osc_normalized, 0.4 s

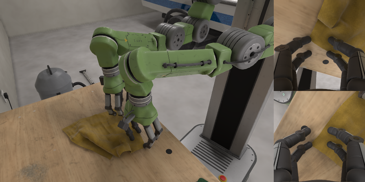R 606 -192 898, -6 13 -99, 90 44 0, 34, tips 18 -25 147, 18 25 147, -18 25 147, -18 -25 147. L 650 -44 896, -3 0 -100, 16 -99 0, 34, tips 18 25 147, 18 -25 146, -18 -25 147, -18 25 147. Camera 943 247 1364, -56 -59 -58, -71 70 -3

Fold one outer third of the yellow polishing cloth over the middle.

[0.000, -0.003, -0.021, 0.000, 0.000, 0.000, 0.45, 0.000, 0.000, 0.000, 0.000, 0.000, 0.000, 0.000, 0.000, 0.000, 0.000, 0.000, 0.000, -0.002, 0.002, -0.016, 0.000, 0.000, 0.000, 0.43, 0.000, 0.006, -0.001, 0.000, 0.000, 0.000, 0.000, 0.000, 0.000, 0.000, 0.000, 0.000]
